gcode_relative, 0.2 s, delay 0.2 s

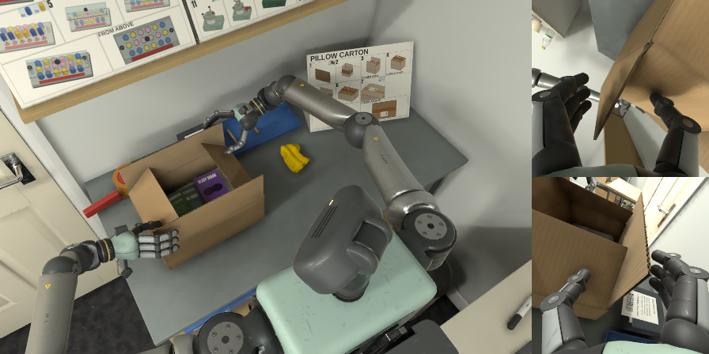R 716 -18 216, -6 93 -36, 88 22 43, 88, tips 0 -54 145, 23 52 146, 0 52 147, -23 52 146. L 482 256 216, 6 -93 -36, 88 22 -43, 89, tips 0 54 145, 23 -53 146, 0 -52 146, -23 -52 147. Camera -99 259 1258, 49 -27 -83, -48 -88 1

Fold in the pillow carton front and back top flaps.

T1 G91 G1 X-0.2 Y0.3 Z-3.0 A0.1 B-0.7 C0.3 S88.2
T2 G91 G1 X0.7 Y-0.6 Z-3.0 A-0.1 B0.6 C0.2 S88.4
